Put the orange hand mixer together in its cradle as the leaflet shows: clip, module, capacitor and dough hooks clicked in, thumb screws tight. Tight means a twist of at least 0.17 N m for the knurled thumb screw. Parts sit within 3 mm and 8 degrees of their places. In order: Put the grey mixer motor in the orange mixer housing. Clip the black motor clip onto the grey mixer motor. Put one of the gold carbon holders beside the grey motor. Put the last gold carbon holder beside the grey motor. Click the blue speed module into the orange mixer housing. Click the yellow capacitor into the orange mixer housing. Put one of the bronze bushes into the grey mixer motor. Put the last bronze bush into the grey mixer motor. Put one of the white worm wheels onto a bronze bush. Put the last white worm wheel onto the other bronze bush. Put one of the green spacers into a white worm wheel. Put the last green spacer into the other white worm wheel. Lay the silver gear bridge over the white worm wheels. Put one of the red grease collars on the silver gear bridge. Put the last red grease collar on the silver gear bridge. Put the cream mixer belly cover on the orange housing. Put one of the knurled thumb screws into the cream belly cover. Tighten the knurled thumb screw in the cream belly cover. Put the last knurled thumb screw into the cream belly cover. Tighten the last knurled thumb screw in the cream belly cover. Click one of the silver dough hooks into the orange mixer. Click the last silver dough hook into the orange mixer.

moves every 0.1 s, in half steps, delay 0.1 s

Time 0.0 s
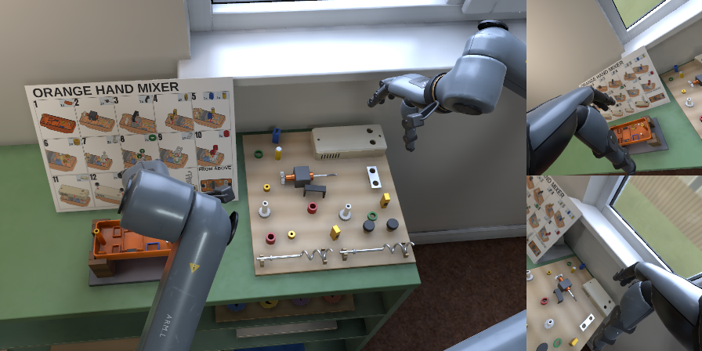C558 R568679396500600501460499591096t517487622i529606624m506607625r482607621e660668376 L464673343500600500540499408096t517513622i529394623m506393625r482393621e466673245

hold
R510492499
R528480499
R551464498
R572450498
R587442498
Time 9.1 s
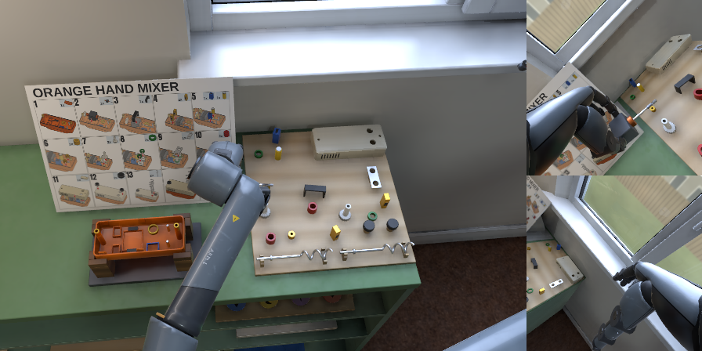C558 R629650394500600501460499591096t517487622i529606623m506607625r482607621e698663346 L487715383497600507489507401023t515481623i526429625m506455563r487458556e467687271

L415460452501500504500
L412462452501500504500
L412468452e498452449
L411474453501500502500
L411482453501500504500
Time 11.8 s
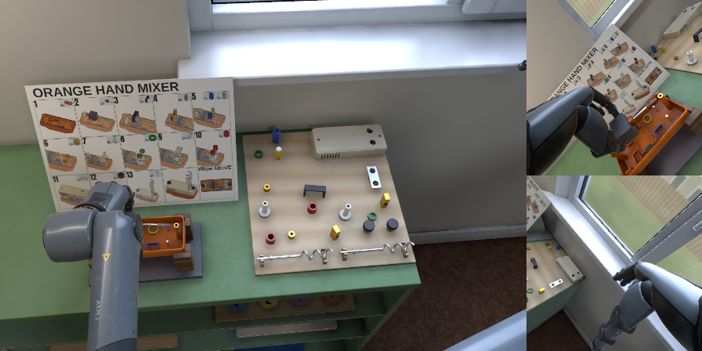C558 R629650394500600501460499592096t517487622i529606623m506607625r482607621e698663346 L437711357491599511489510401023t516481623i526429625m506455563r486458556e466669244

L506506495503486503500
L505508496501490504500
L503508497
L502508499500498500500
L502510499
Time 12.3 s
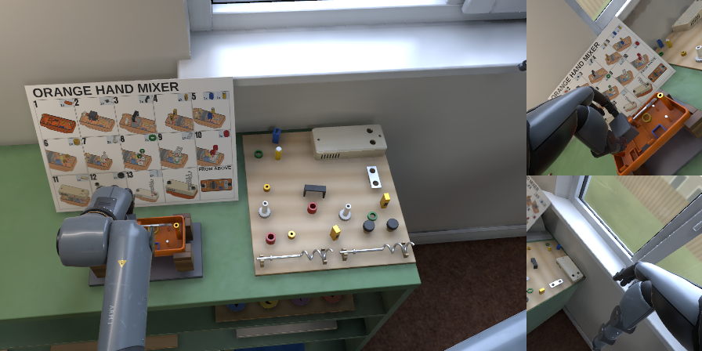C558 R629650394500600501460499592096t517487622i529606623m506607625r482607621e698663346 L438713356488599511497511401023t517481623i526429625m506455563r486458556e467667241

L502510499
L502508499
L500508500
L500508500
L500508500
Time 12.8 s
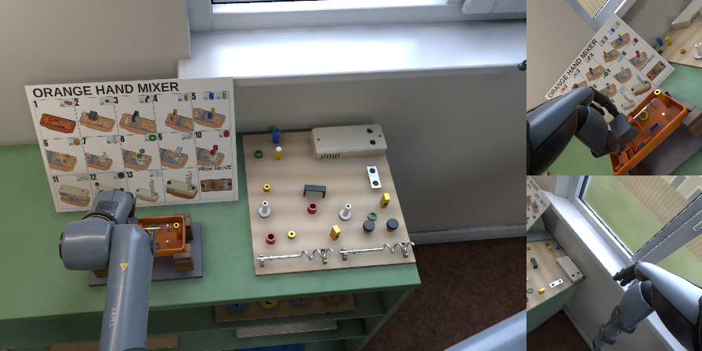C558 R629650394500600501460499592096t517487622i529606623m506607625r482607621e698663346 L438716356488599511497510401023t517481623i526429625m506455563r486458556e467668241

L502508499
L502508499
L503508500
L503508500
L500508500
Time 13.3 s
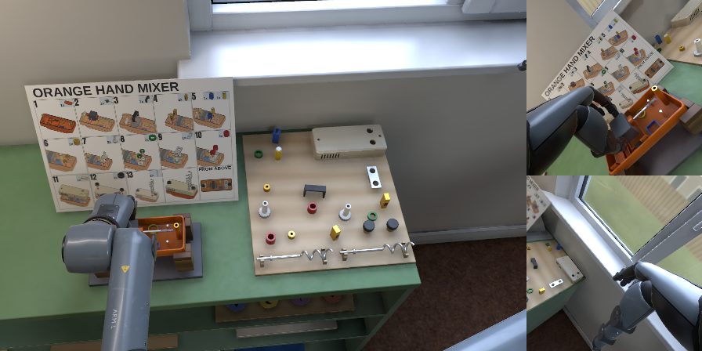C558 R629650394500600501460499592096t517487622i529606623m506607625r482607621e698663346 L438719356488599511498510401023t517481623i526429625m506455563r486458556e467670241

L500508500
L502506499
L502504499
L502502499
hold
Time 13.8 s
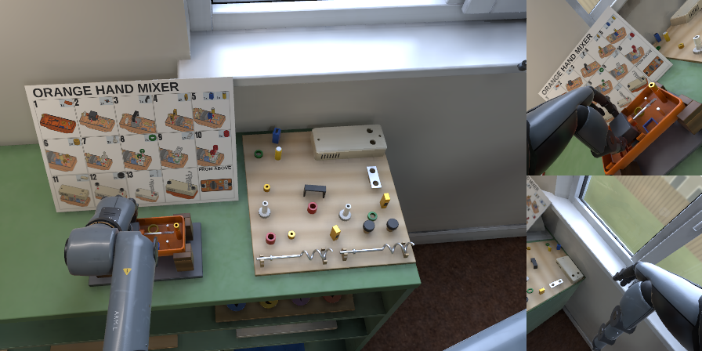C558 R629650394500600501460499592096t517487622i529606623m506607625r482607621e698663346 L438722356488599511497511401023t517481623i526429625m506455563r486458556e467671241

L502500499
L503500497
L506498495
L506496495
L505496496
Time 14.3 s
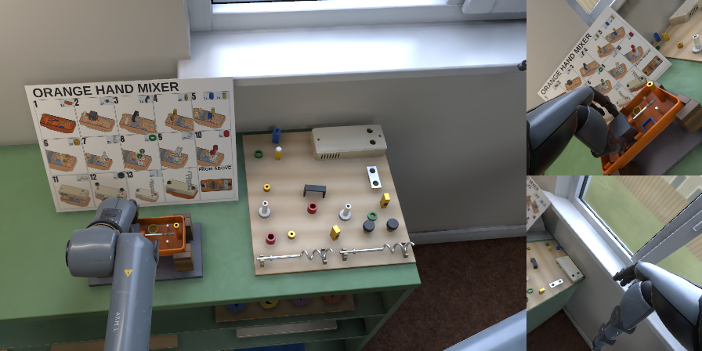C558 R629650394500600501460499592096t517487622i529606623m506607625r482607621e698663346 L438723356488599511497511401023t516481623i526429625m506455563r486458556e467670241

hold
L500498500499500498500
L498500501496500495500
L497502503493500492500
L497502503492500491500
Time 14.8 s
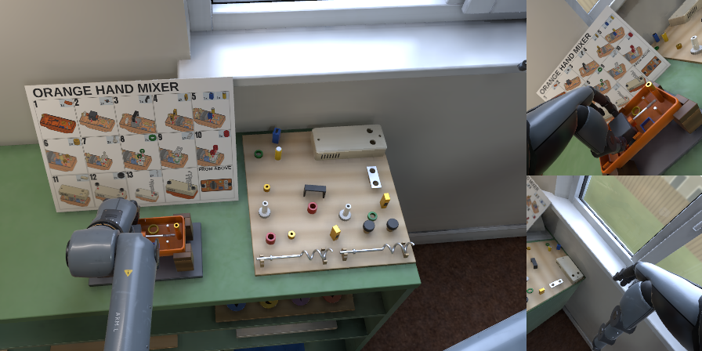C558 R629650394500600501460499592096t517487622i529606623m506607625r482607621e698663346 L438723355490599510498509400023t516481623i526429625m506455563r486458556e467671241

L494500502493498492500
L495500504493498492500
L497500503495500494500
L498500501
hold
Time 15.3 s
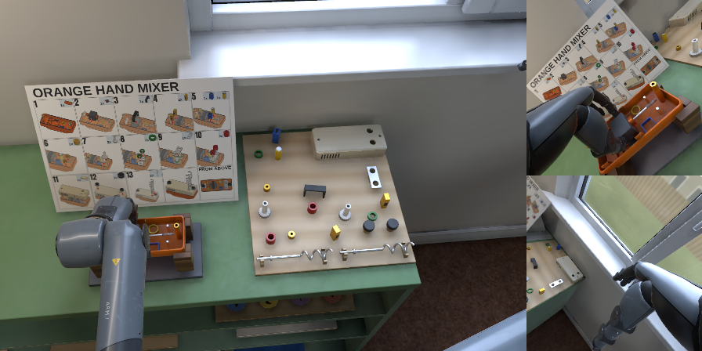C558 R629650394500600501460499592096t517487622i529606623m506607625r482607621e698663346 L438724356497600503498503400023t516481623i526429625m506455563r486458556e466675246

L500496500
hold
hold
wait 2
L500500500t502490499i499510498
Lt500501500i500501500
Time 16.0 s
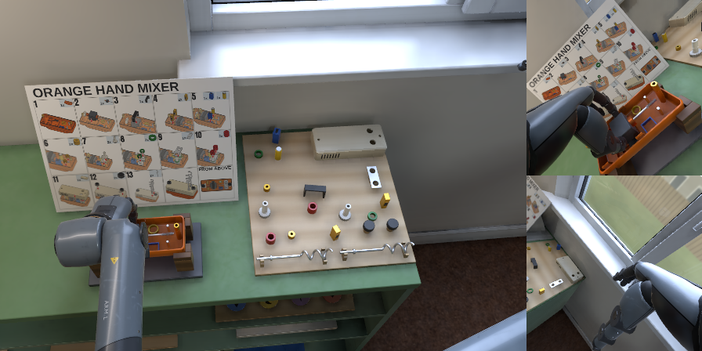C558 R629650394500600501460499592096t517487622i529606623m506607625r482607621e698663346 L437724356497600503498503400023t516481623i526429625m506455563r486458556e466675246

L502498499i500499500
Lt500501500i500498500
Lt500501500i500498500
Lt500502500i500498500
Lt500502500i500498500
Lt500501500i500497500m500501503r500501503
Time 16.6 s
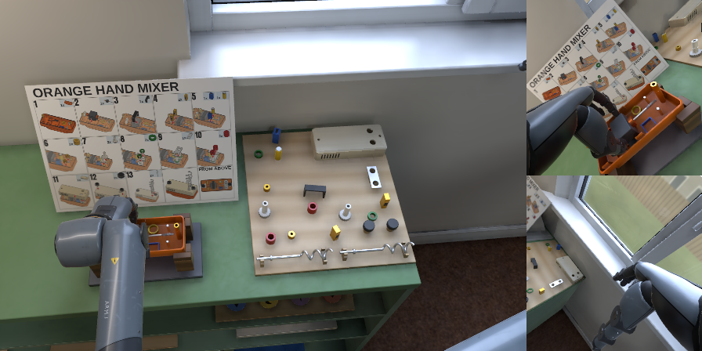C558 R629650394500600501460499592096t517487622i529606623m506607625r482607621e698663346 L437724356497600503498503400028t516485624i526426625m506455563r486458556e466675246

Lt501500500m500502507r500502506
Lt501499500m500502508r500503507
L500490500m500500507r500501506
L501472502500502500500t500499500m500499505r500500504
L517458507500508500500r500499503
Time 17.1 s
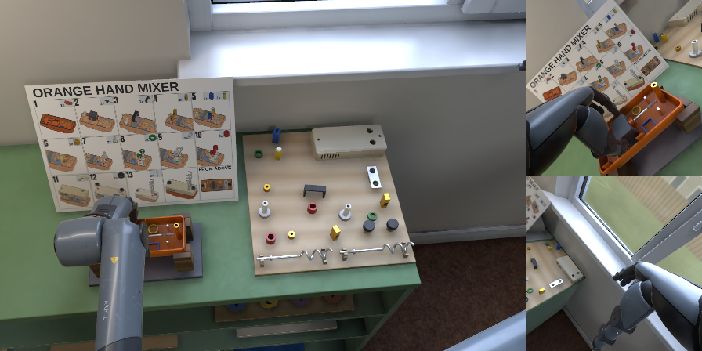C558 R629650394500600501460499592096t517487622i529606623m506607625r482607621e698663346 L437723356497600503498503400028t517485624i526423625m506457572r487460564e466675246

L540458515500520500500m500500502
L564464524499530498500r500500501
L577468530499534498500
L586474534499536498500e497512532
L589486534499538498500e496512541
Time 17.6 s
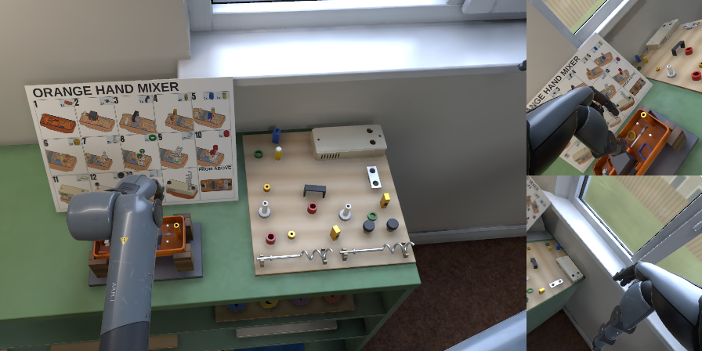C558 R629650394500600501460499592096t517487622i529606623m506607625r482607621e698663346 L452713362498600503475503403028t517484624i526423625m506456575r487460566e465675251

L590496535500538497500
L590504535500536497500
L590508535500536500500
L590512535500536500500
L588516537499538498500
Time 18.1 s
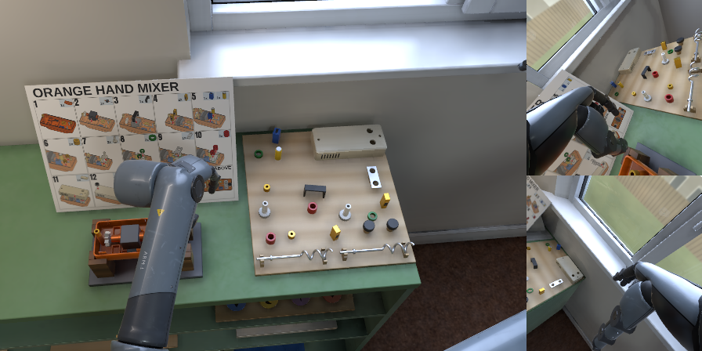C558 R629650394500600501460499592096t517487622i529606623m506607625r482607621e698663346 L476713371500600503444503417028t517484624i526423625m506456575r487460566e465681263

L588518537499538498500
L587520535499536498500
L587522535502536499500
L589522534502536499500
L589522534500536500500e527512567
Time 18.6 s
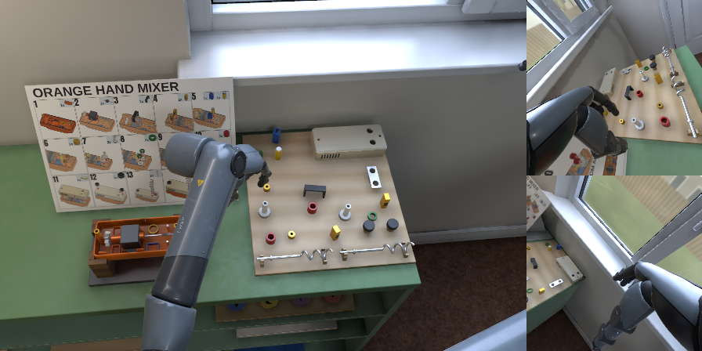C558 R629650394500600501460499592096t517487622i529606623m506607625r482607621e698663346 L500718381502600503419503442028t517484624i526423625m506456575r487460566e469688280

L587524535499538498500
L587524535499538498500
L586522534500536500500
L580520531500532500500
L572520527500530500500
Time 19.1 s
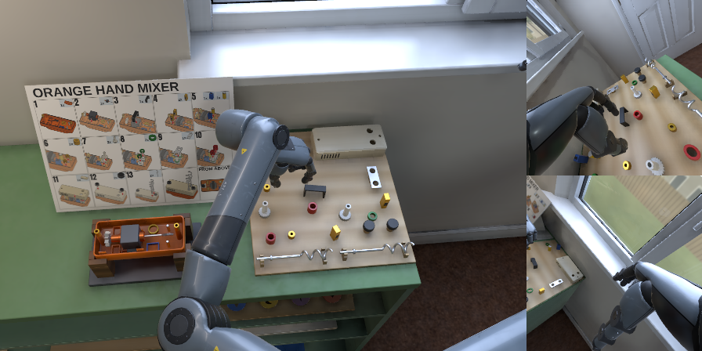C558 R629651394500600501460499592096t517487622i529606623m506607625r482607621e698663346 L524724390503600501404503473028t517484624i526423625m506456575r487460566e479691300

L563522527500528500500
L551524522500522500500
L536524514500512500500
L519518507
L507508502501502502500
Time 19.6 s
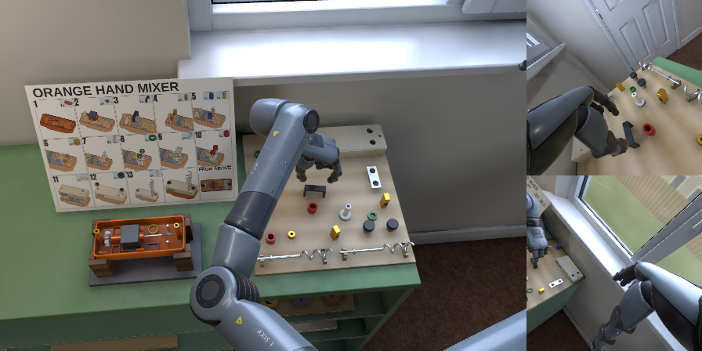C558 R629651394500600501460499592096t517487622i529606623m506607625r482607621e699663346 L538731396503600499400503492028t517484624i526423625m506456575r487460566e490692312

hold
hold
L500500500
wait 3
Lt500505500i501495500
Lt500509500i501491500
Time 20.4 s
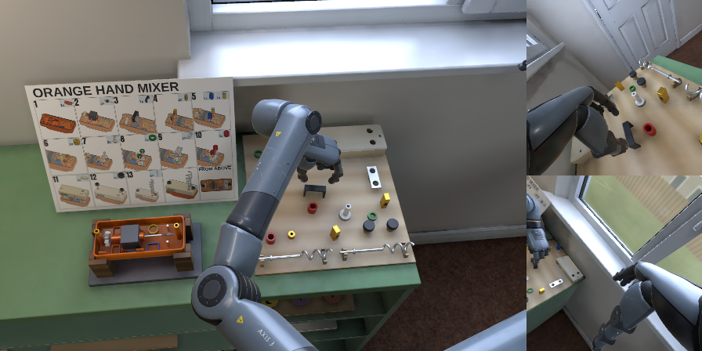C558 R629650394500600501460499592096t517487622i529606623m506607625r482607621e698663346 L538731396503600500400502493028t517484624i526423625m506456575r487460566e490693313

hold
hold
hold
hold
L500508500
L501524502
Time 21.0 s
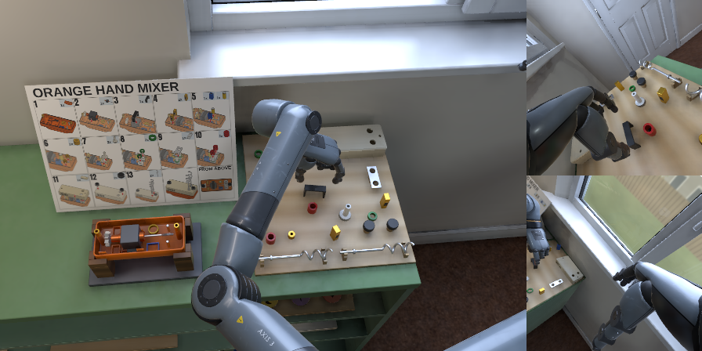C558 R629650394500600501460499592096t517487622i529606623m506607625r482607621e698663346 L538731396503600500400502493041t517493624i527414625m506456575r487460566e490693313

L501534502500498497500
L500534503
L498530501
L500528500
L502520499
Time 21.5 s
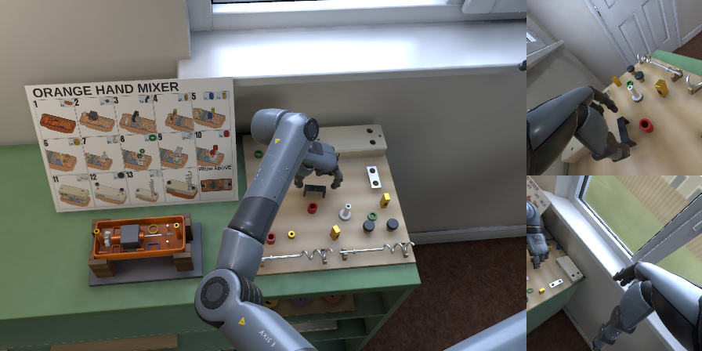C558 R629650394500600501460499592096t517487622i529606623m506607625r482607621e698663346 L539739396504600500400504492041t517493624i527414625m506456575r487460566e492696312

hold
L500502500
hold
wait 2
Lt500494500i500505500
Lt500489500i499510500
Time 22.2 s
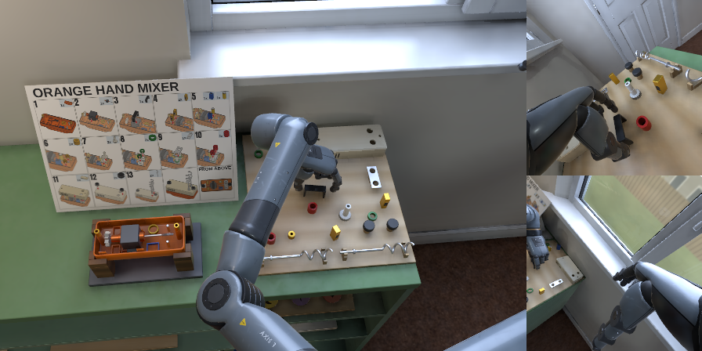C558 R629650394500600501460499592096t517487622i529606623m506607625r482607621e698663346 L539741396504600500400504492041t517493624i527415625m506456575r487460566e492697312

Lt500494500i499507500
Lt501495500i500505500m500500499
Lt501487498i499512498m500500497r500500497
Lt501478496i498520495
L499490498t501478496i498521495m500500497r500500497e493488501
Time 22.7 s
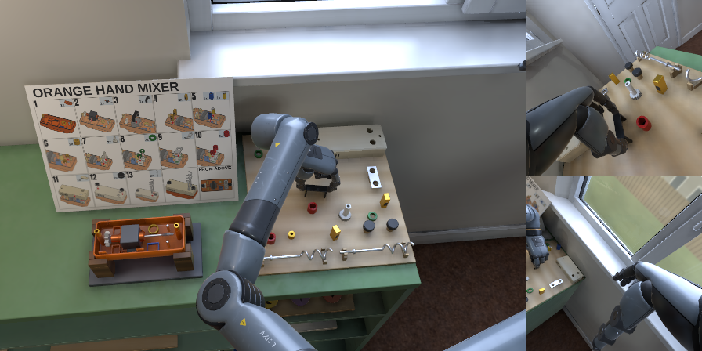C558 R629650394500600501460499592096t517487622i529606623m506607625r482607621e698663346 L539741396504600500400504492028t517484623i526423625m506456573r487460565e492697312

L496470498500498500500t503476495i498524494m500500497r500500497e489482499
L482458492500488500500m500500497r500500497
L457458482500476503500t505476495m500500497r500500497
L437464473500468503500m500500497r500500497
L425464470500464500500
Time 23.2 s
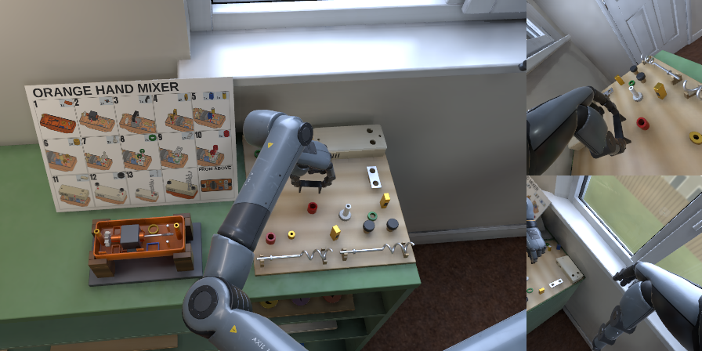C558 R629651394500600501460499592096t517487622i529606623m506607625r482607621e698663346 L533733394502600500402502480026t514483623i526424625m506456568r487460560e487694308

L423466470500462500500t506476495m500500497r500499498
L424466471500462500500
L425466470498462501500
L423466470498462501500m500499498r500499499
L423464470498462501500
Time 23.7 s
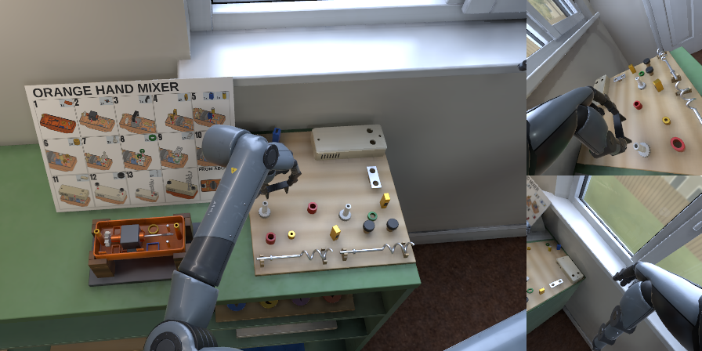C558 R629650394500600501460499591096t517487622i529606623m506607625r482607621e698663346 L512724386501600501415502447027t516483624i526424625m506456565r487459558e474692291

L423464470498462501500e471470440
L423466470498462501500
L423466470498462501500
L423466470498462501500
L423468470500462500500
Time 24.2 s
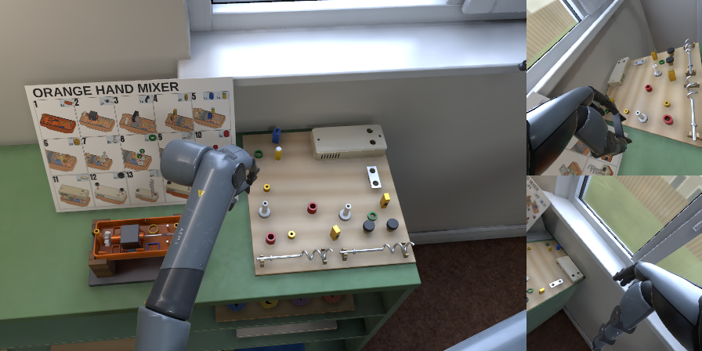C558 R629650394500600501460499592096t517487622i529606623m506607625r482607621e698663346 L491715378500600500440500420027t516483624i526424625m506455563r487458557e467685275

L421470471500462500500
L420472469498462501500
L420474469498462501500
L421476468498462501500
L418480468498462501500e500466457
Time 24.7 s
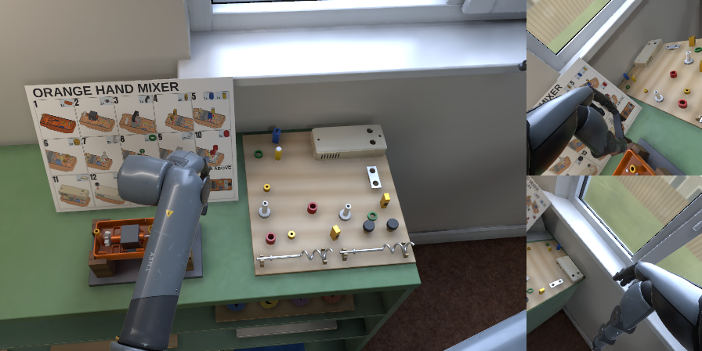C558 R629650394500600501460499592096t517487622i529606623m506607625r482607621e698663346 L469707370500600499472499404027t516483624i526424625m506455563r487458557e465677261

L417486469498462501500e501466459
L417496469498462501500
L417508469498460501500
L424516471498464501500
L434528473498468501500
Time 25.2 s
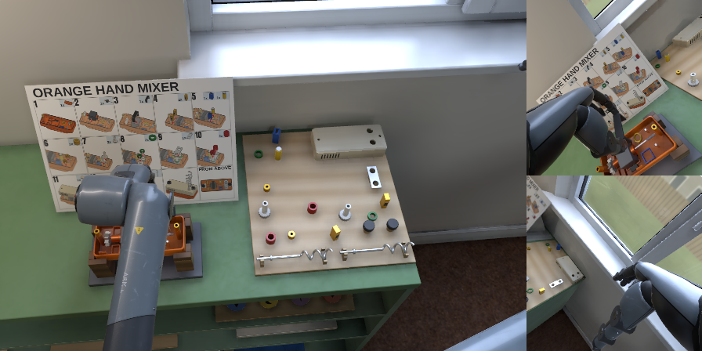C558 R629650394500600501460499592096t517487622i529606623m506607625r482607621e698663346 L447706361500600498508498400027t516483624i526424625m506455563r487458557e465670251

L450534480498474501500
L469536490500484500500
L486528496500492500500
L496514498
hold
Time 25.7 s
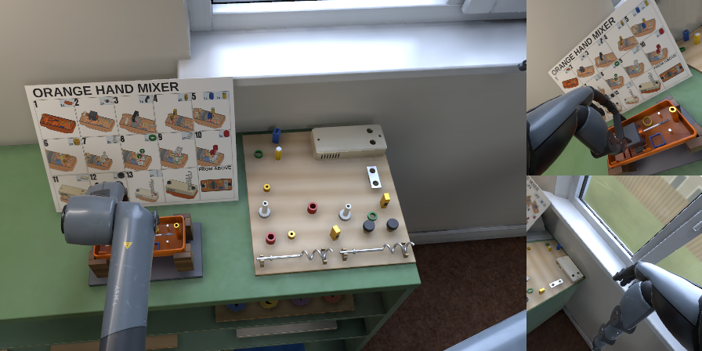C558 R629650394500600501460499592096t517487622i529606623m506607625r482607621e698663346 L437714357500600497524497403027t516483624i526424625m506455563r487458557e465670248

hold
hold
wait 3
L502500499500498500500
L503504497499496498500
L503508497499496498500
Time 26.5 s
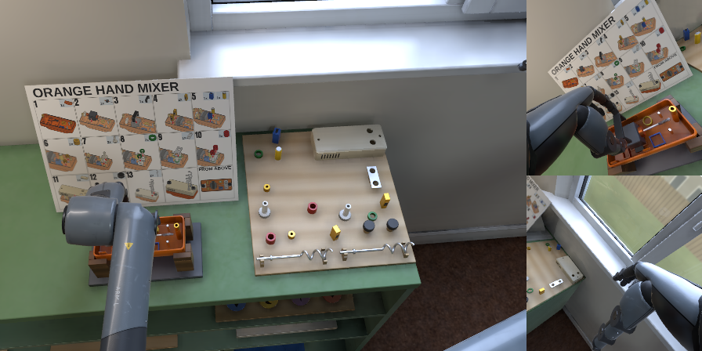C558 R629650394500600501460499592096t517487622i529606623m506607625r482607621e698663346 L437714357500600497525497403027t516483624i526424625m506455563r487458557e465670248

L503510497499494498500
L500508497
L500504497
L500504500
L500504500t506475494r500499499
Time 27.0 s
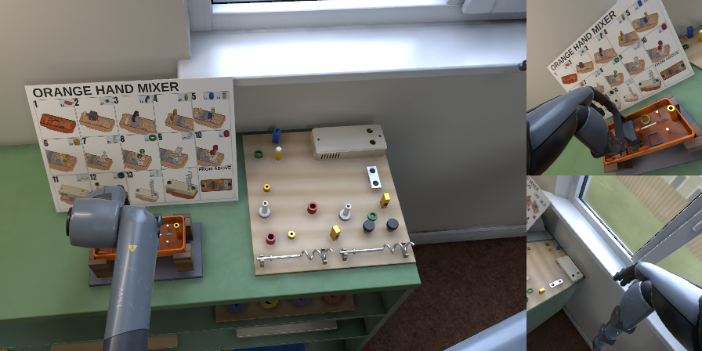C558 R629650394500600501460499592096t517487622i529606623m506607625r482607621e698663346 L438716357501600496528496404027t516483624i526424625m506455563r487458557e466670248

hold
L500500497
L502500496
L500500494
Lt504476495i498523494
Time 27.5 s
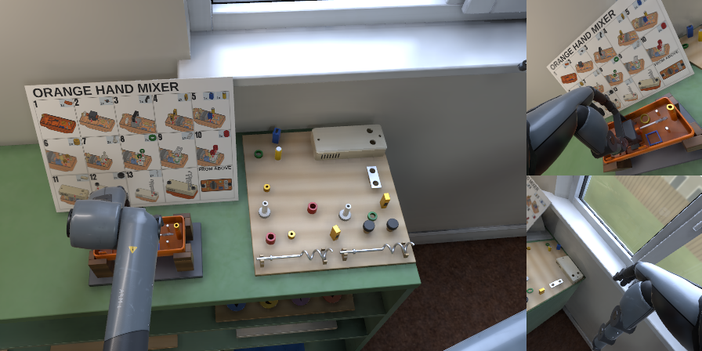C558 R629650394500600501460499592096t517487622i529606623m506607625r482607621e698663346 L438716356501600496528496404027t518483623i526423625m506455563r486457556e466670247

L500500497
Lt503477495
L500500497503500500500t503478495i498522495
L500502497506500500500i498521495
L500502497506500500500t504479496
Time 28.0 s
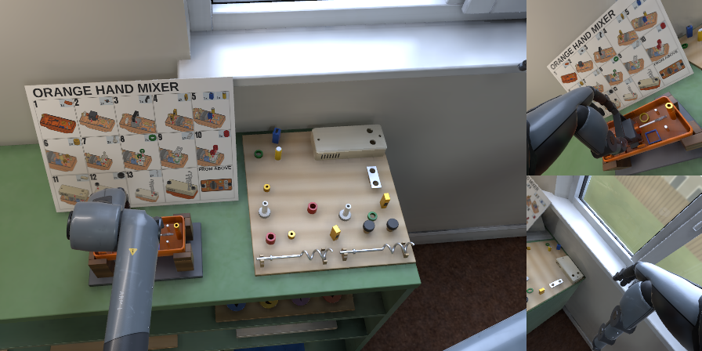C558 R629650394500600501460499592096t517487622i529606623m506607625r482607621e698663346 L438717356501600497528497404027t517483623i526423625m506455563r486457556e466669246

L502504499506500500500
hold
L500504500503500500500
L500506500
L500510500
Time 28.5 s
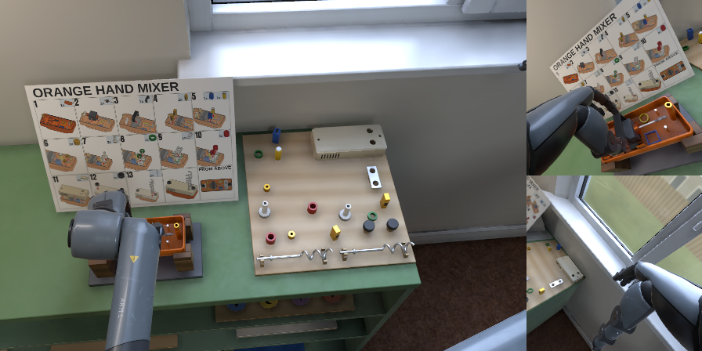C558 R629650394500600501460499592096t517487622i529606623m506607625r482607621e698663346 L438717356501600501528501404027t517483624i526424625m506455563r486457556e466669244

L500512500
L500512500t503477495i498522495
L500510500
L500510500
L500510500
